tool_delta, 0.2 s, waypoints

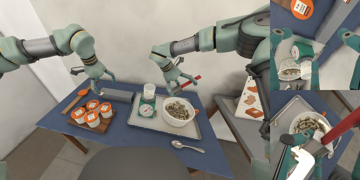R 260 321 417, 64 76 3, 3 1 -100, 89, tips 0 -11 147, 68 41 144, -54 42 145. L -178 299 405, 5 96 26, -73 -14 67, 96, tips 0 56 147, 49 -28 147, -48 -28 147. Base. Head 0 40. Camera 1368, 0 65 76, 100 0 0

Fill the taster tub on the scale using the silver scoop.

R521541559482502520485t500522486i498490502m505479502 L500500500500500500501t500500500i500500500m500500500 E500500
